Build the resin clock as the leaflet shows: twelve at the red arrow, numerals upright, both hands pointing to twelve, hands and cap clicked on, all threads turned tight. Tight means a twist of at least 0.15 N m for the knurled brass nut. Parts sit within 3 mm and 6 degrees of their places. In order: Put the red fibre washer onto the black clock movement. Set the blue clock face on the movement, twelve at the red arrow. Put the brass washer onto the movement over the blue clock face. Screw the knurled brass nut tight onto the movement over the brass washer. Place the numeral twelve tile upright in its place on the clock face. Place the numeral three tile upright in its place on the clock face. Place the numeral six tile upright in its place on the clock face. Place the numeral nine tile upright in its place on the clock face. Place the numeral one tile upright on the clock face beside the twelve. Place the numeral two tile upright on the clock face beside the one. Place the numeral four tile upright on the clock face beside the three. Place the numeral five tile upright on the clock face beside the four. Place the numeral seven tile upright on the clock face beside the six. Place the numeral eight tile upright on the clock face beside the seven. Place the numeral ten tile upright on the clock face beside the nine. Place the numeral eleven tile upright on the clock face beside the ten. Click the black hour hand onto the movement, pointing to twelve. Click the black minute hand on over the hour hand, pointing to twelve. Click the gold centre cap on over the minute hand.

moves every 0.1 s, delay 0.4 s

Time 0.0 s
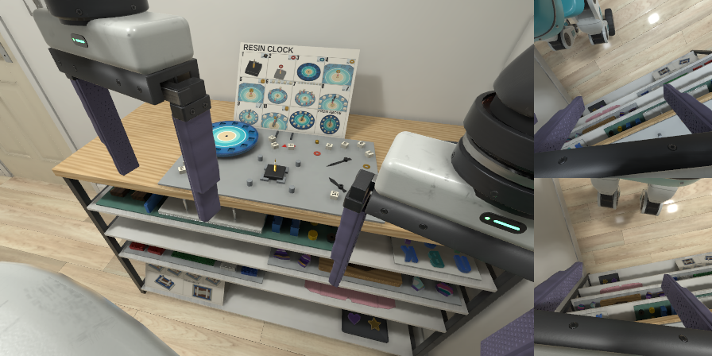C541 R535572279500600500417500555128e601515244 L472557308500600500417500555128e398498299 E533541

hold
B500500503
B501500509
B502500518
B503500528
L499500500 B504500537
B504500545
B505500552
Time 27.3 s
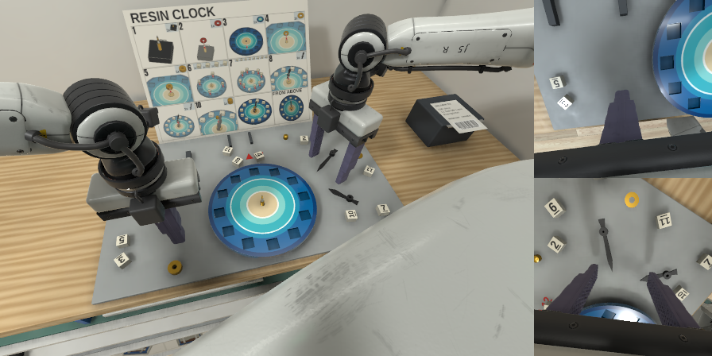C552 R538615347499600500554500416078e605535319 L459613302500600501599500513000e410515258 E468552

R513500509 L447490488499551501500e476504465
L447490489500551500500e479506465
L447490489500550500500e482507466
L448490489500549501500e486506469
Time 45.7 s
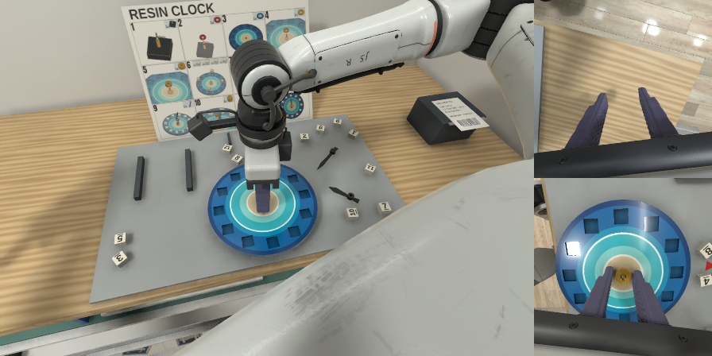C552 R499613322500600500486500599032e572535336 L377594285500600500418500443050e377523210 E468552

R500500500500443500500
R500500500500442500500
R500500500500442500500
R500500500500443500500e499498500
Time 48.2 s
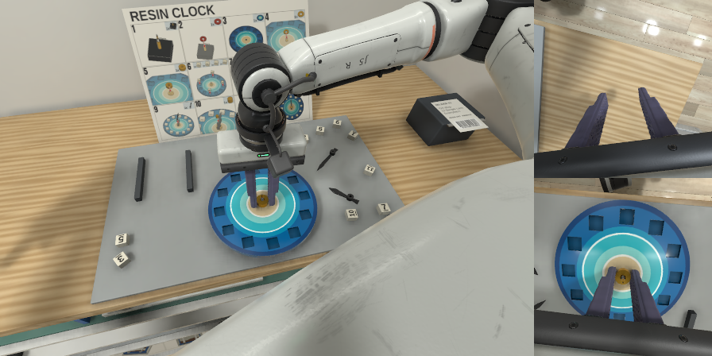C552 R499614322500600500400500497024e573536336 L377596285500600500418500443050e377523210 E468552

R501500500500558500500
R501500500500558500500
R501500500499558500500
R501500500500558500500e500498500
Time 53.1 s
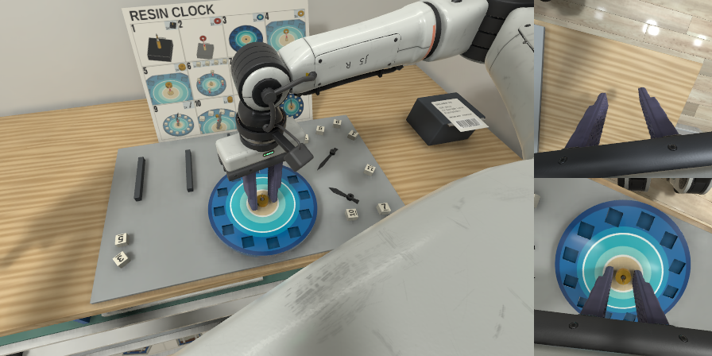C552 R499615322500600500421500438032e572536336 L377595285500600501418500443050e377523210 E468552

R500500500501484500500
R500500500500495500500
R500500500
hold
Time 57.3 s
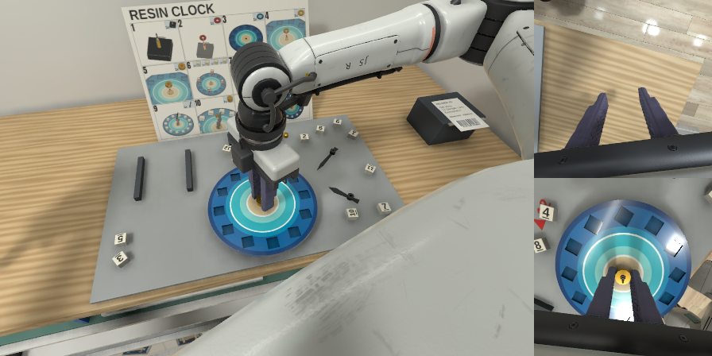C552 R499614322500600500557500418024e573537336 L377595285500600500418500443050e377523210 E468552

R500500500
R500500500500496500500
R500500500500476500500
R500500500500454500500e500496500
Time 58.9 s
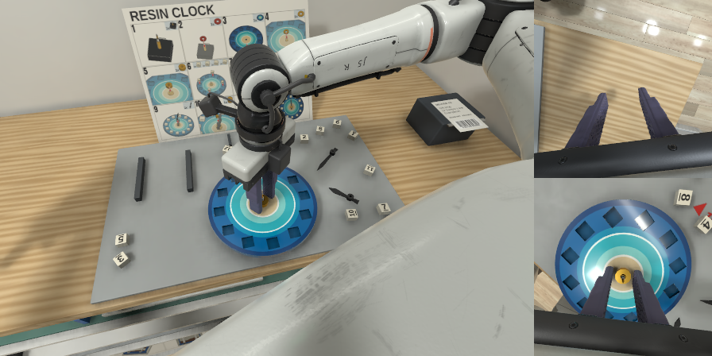C552 R499615322500600500549500587032e572537336 L377595285500600500418500443050e377523210 E468552

R500500500500442500500
R500500500500442500500
R500500500500443500500e501497500
R500500500500443500500
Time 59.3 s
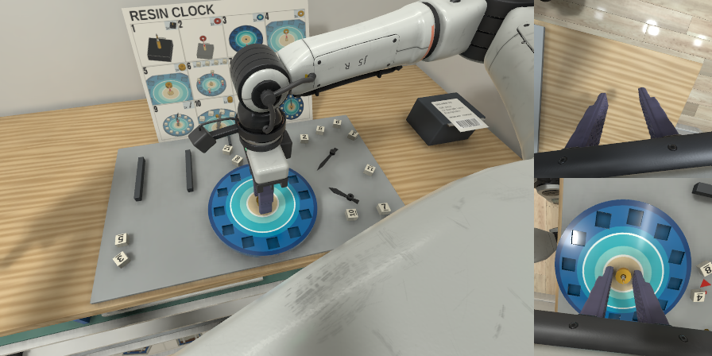C552 R499614322500600500464500593032e572536336 L377595285500600500418500443050e377523210 E468552

R500500500500442500500
R500500500500442500500
R500500501500443500500e500499500
R500500500500443499500 Le500502501
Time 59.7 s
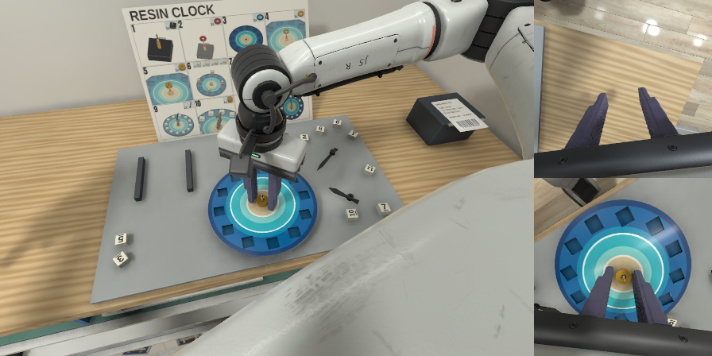C552 R499615322500600500405500531032e572536336 L377595285500600501418500443050e377523210 E468552

R500500500500443500500e499498500
R500500500500445500500
R500499500501456500500
R500500500500469500483
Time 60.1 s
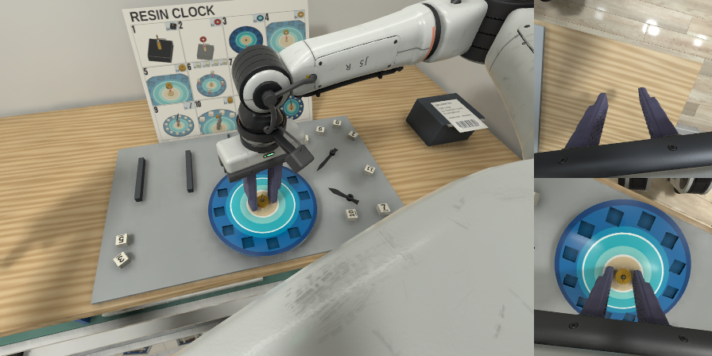C552 R499615322500600500415500447032e573536336 L377596285500600501418500443050e377523210 E468552

R500500500500484500500
hold
R500500500
R500500500500500500500
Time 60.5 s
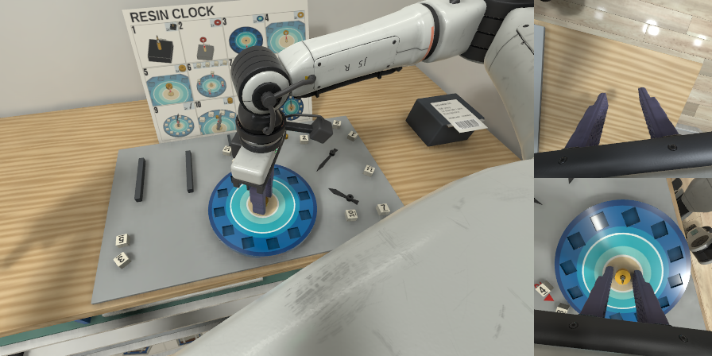C552 R499615322500600500474500404032e572536336 L377596285500600500418500443050e377523210 E468552

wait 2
R500500500500525500500
R500500500500549500500e500498500
R500500500500557500500
R500500500500557500500
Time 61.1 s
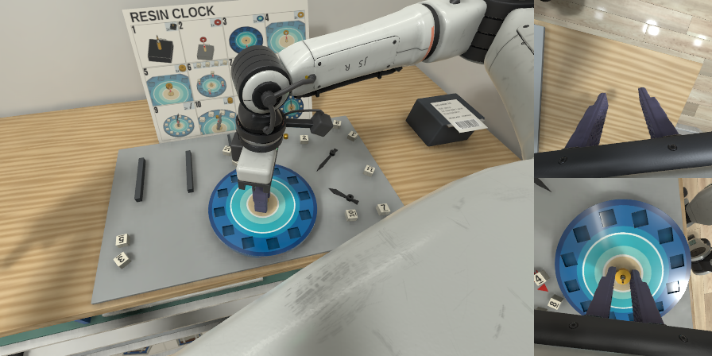C552 R499615322500600500482500402024e572536336 L377596285500600500418500443050e377523210 E468552

R500500500500557500500
R500500500500558500500e500499500
R500500500500558500500
R500500500500557500500
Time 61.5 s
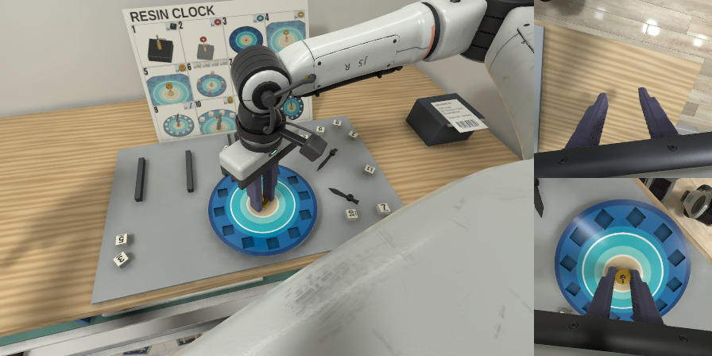C552 R499615322500600500423500436024e572536336 L377596285500600500418500443050e377523210 E468552

R501500500500557500500e502499500
R501500500500558500500
R501500500500558500500
R501500500500558500500
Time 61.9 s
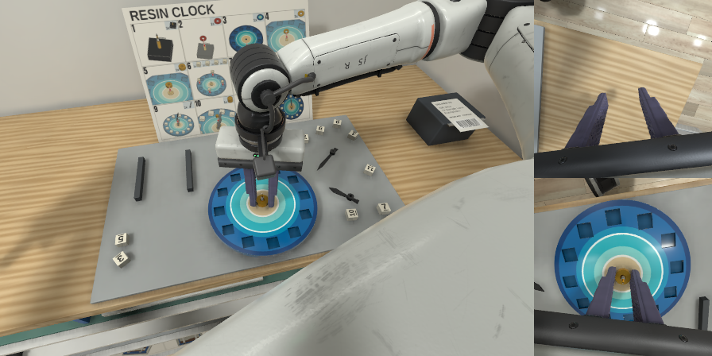C552 R499614322500600500402500519024e572536336 L377595285500600500418500443050e377523210 E468552

R501500500500558500500e502499500
R501500500500557500500
R501500500500557500500
R501500500500558500500e501499500
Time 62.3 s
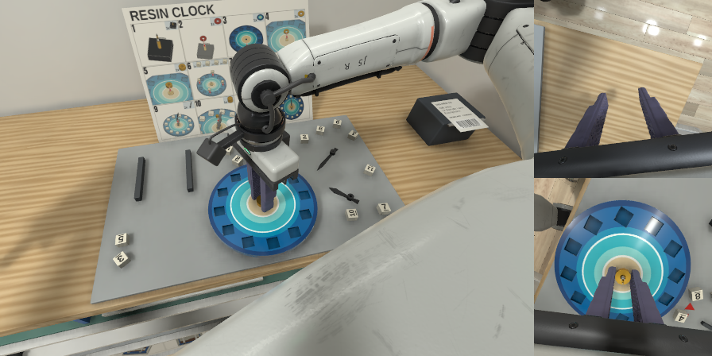C552 R499615322500600500462500593024e572537336 L377595285500600500418500443050e377523210 E468552

R501500500500558500500
R501500500500558500500
R501500500500557500500
R501500499500557500500e500499500
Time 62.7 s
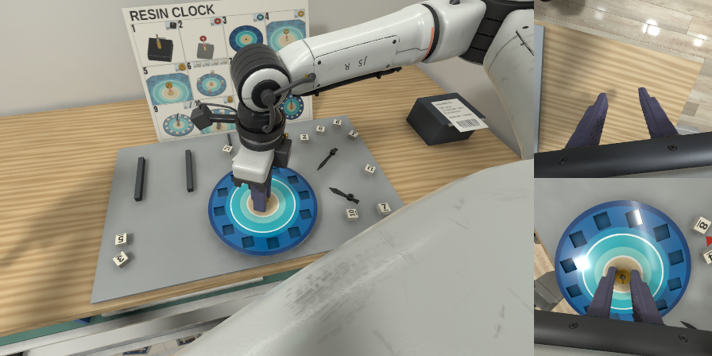C552 R499615322500600500537500593024e573537336 L377595285500600500418500443050e377523210 E468552

R501500499500558500500 Le500503501
R501500499500558500500e500499500
R500500499499557500500
R500500499499555500500
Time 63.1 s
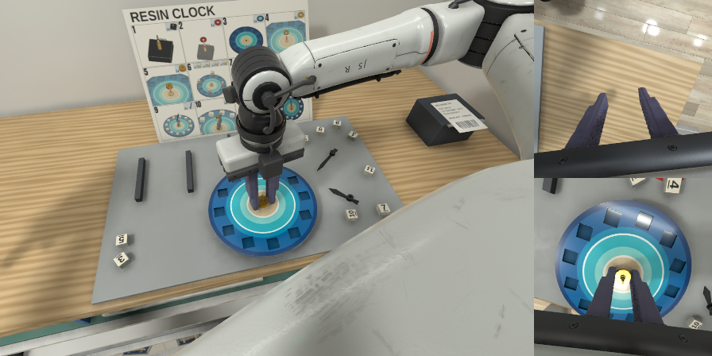C552 R499615322499600500595500530024e573538336 L377596285500600500418500443050e377523210 E468552

R500500499500544500500
R500500499500530500500e500498500
R500500500500516500500
hold
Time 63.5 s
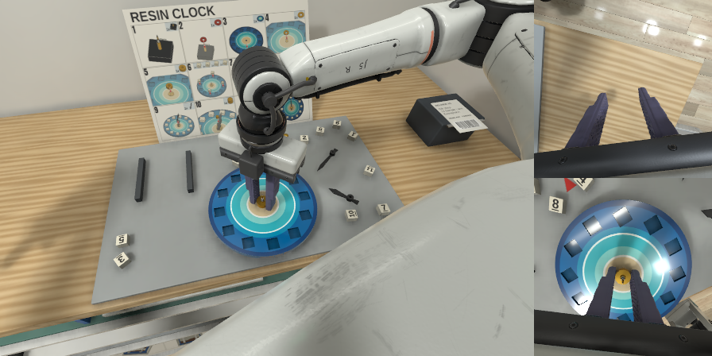C552 R499615322500600500584500445024e573538336 L377596285500600500418500443050e377523210 E468552

hold
R500500500500500500500
R500500500500500500510
R500500500500500500508
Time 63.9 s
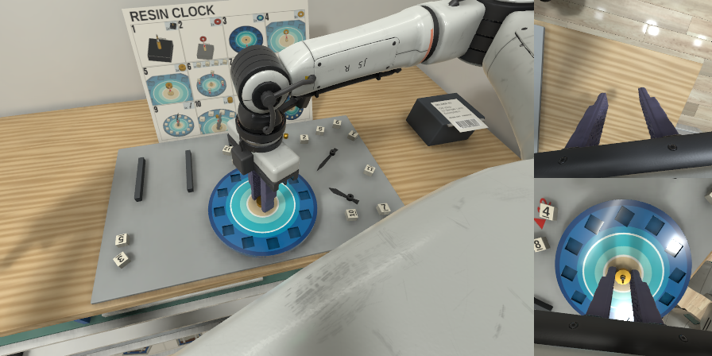C552 R499615322500600500557500418024e573537336 L377596285500600500418500443050e377523210 E468552

hold
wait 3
R500500500500496500500
R500500500500477500500
R500500500500457500500
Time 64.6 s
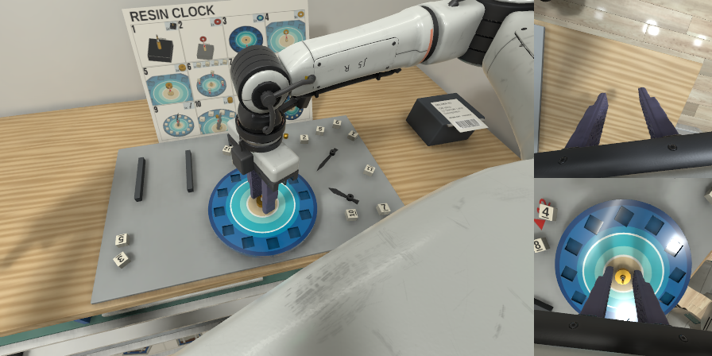C552 R499615322500600500557500418032e572537336 L377596285500600500418500443050e377523210 E468552

R500500500500448500500
R500500500500447500500e501497500
R500500500500447500500
R500500500500446500500
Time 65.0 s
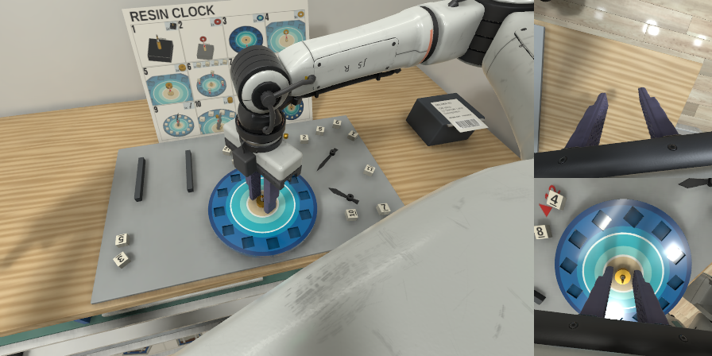C552 R499615322500600500575500434032e572537336 L377596285500600500418500443050e377523210 E468552

R500500500500446500500
R500500500500447500500e500498500
R500500500500447500500
R500500500500446500500
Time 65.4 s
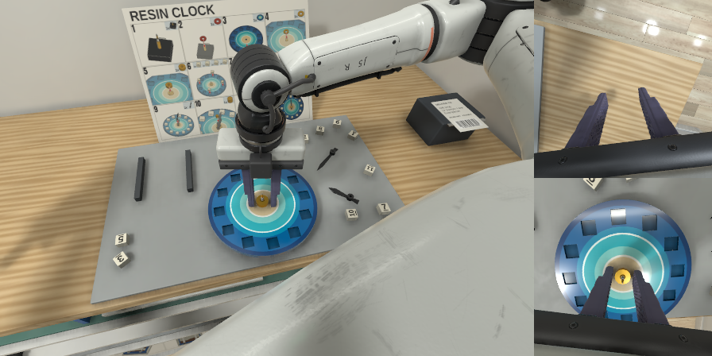C552 R499615322500600500600500509032e572537336 L377595285500600500418500443050e377523210 E468552

R500500500500446500500
R500500500500447500500e501497500
R500500500500447500500
R500500500500446500500
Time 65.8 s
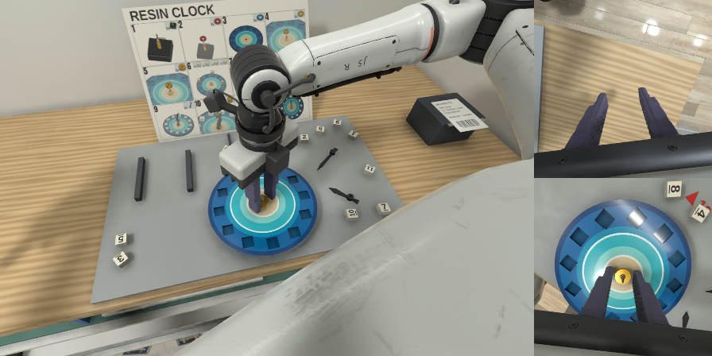C552 R499615322500600500561500579032e572536336 L377595285500600500418500443050e377523210 E468552

R500500500500446500500
R500500500500447500500e501498500
R500500500500447500500
R500500500500446500500
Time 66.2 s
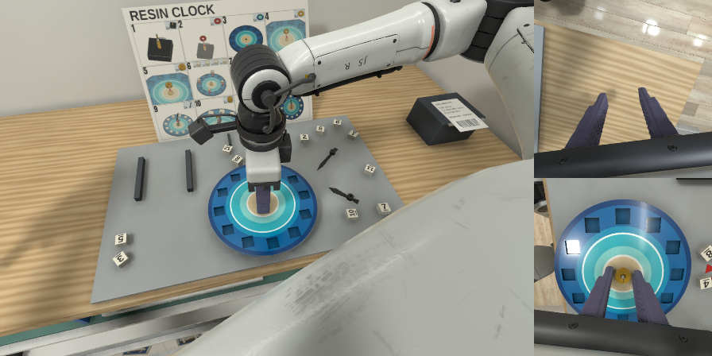C552 R499615322500600500483500599032e572536336 L377595285500600500418500443050e377523210 E468552

R500500500500446500500
R500500500500447500500e500497500
R500500500500447500500
R500500500500448500500
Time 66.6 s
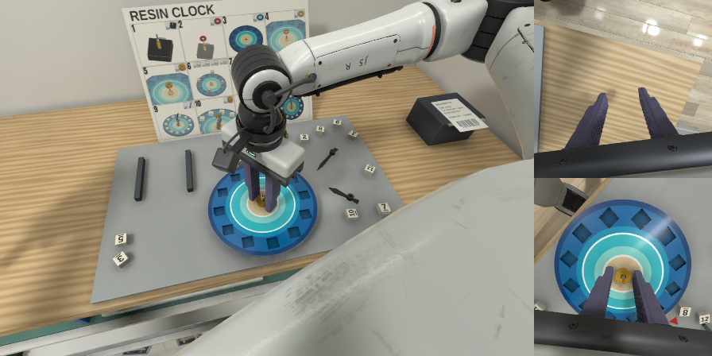C552 R499615322500600500416500555032e573536336 L377595285500600501418500443050e377523210 E468552

R500500500500459499500
R500500500500472500480
R500500500500485500500
hold
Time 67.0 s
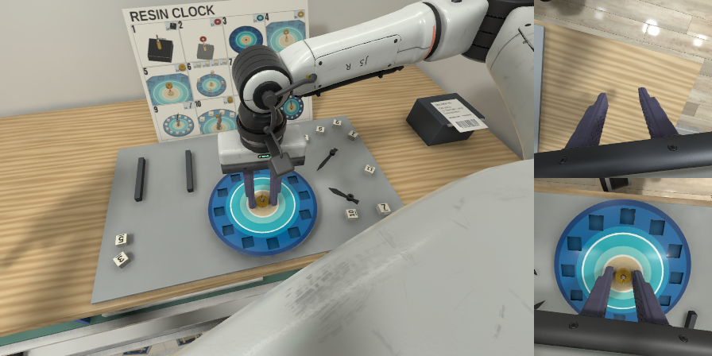C552 R499615322499600500403499476032e573536336 L377596285500600500418500443050e377523210 E468552

hold
hold
hold
hold
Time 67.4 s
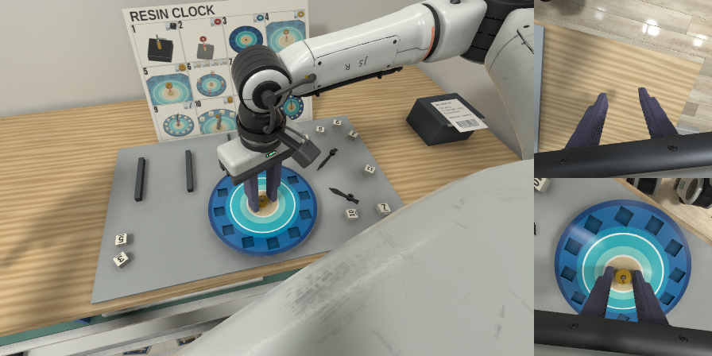C552 R499615322500600500418500443032e573536336 L377596285500600500418500443050e377523210 E468552

hold
R500500500500524500500
R500500500500549500500e501498500
R500500500500556500500
R500500500500556500500
R501500500500557500500
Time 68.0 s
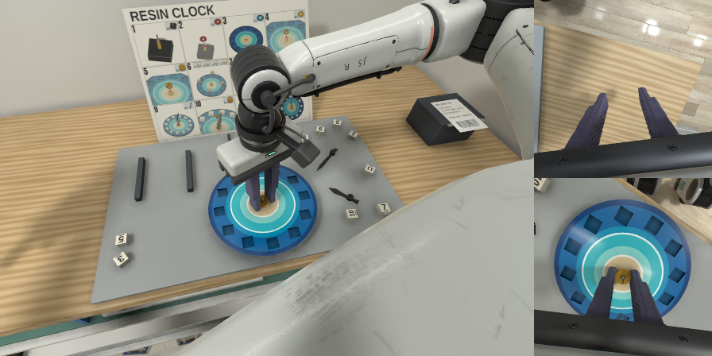C552 R499615322500600500415500447024e572536336 L377596285500600500418500443050e377523210 E468552

R501500500500557500500e501499500
R501500500500557500500
R501500500500557500500
R501500500500557499500e498499500
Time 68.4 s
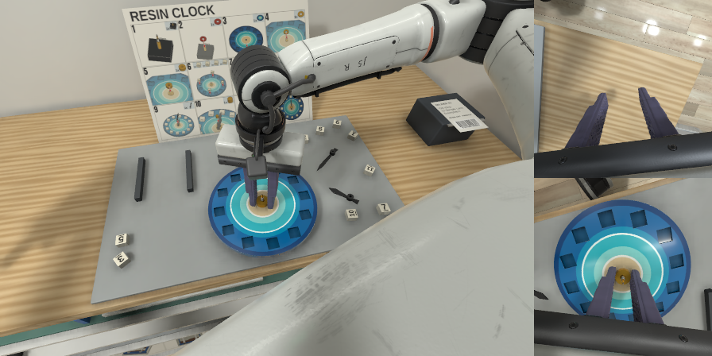C552 R499615322500600500405500530024e572536336 L377596285500600500418500443050e377523210 E468552

R501500500500557499500
R501500500500557500500
R501500500500557500500
R501500500500557500500e500498500
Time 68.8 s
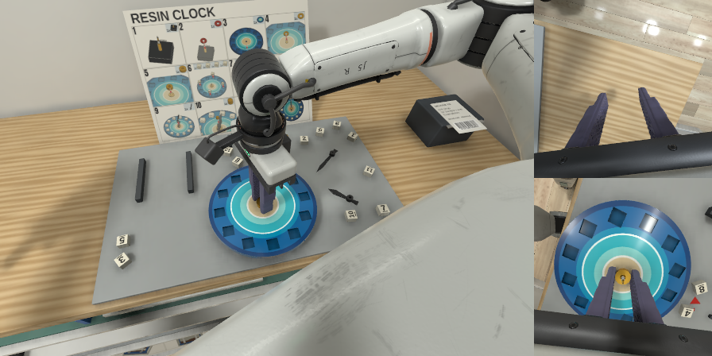C552 R499616322499600500462500592024e573538336 L377596285500600500418500443050e377523210 E468552

R501500500500554500500
R501500500500543500500
R501500499500532500500
R501500499500526500500
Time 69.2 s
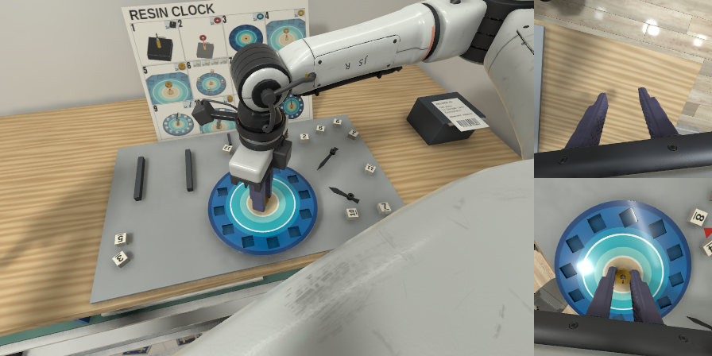C552 R499615322500600500546500589024e573537336 L377595285500600501418500443050e377523210 E468552

R501500499500523500500
R501500499499522500500
R501500499499523500500e500498500
R501500499500523500500 Le500501501
